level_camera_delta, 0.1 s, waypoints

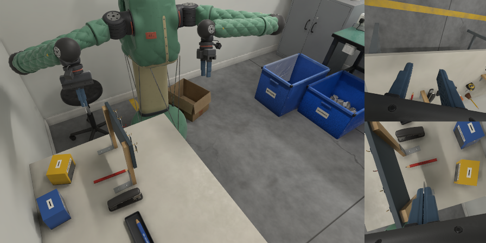R -386 622 739, 13 93 -34, -91 -3 -42, 0. L 125 663 1022, 3 91 -42, 41 -40 -82, 42. Base. Camera 985, 1 70 72, 100 -1 0

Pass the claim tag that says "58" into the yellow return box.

R465515474493509508500 L521507506501501494500 B500500500
